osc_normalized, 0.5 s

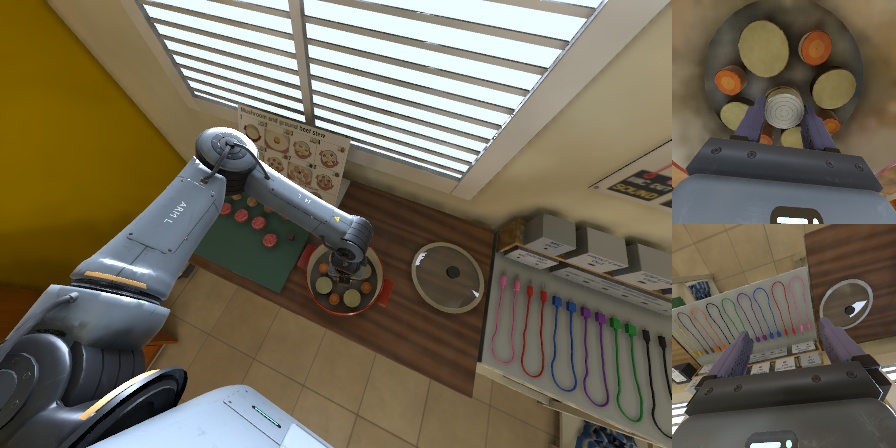R 413 -491 1196, 0 0 -100, 0 100 0, 94. L 373 84 826, 0 0 -100, 34 -94 0, 50. Base. Head 29 64. Camera 214 30 1557, 39 21 -90, 48 -88 0

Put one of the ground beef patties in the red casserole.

[0.000, 0.000, 0.000, 0.000, 0.000, 0.000, -1.00, 0.000, 0.000, 0.048, 0.000, 0.000, 0.000, -0.38, 0.000, 0.000, 0.000, 0.000, 0.000]
